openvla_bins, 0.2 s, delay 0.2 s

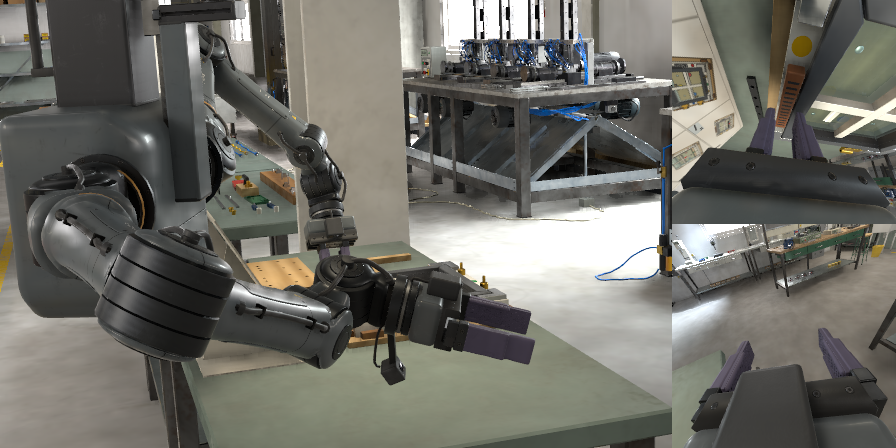R 209 126 1139, 97 23 -10, -15 21 -97, 94. L 6 109 1937, 17 94 -31, 97 -10 23, 27. Base. Camera 575, -6 -98 -20

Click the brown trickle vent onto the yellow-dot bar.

128 128 128 128 128 128 255 128 127 126 128 128 128 72 128 128 128
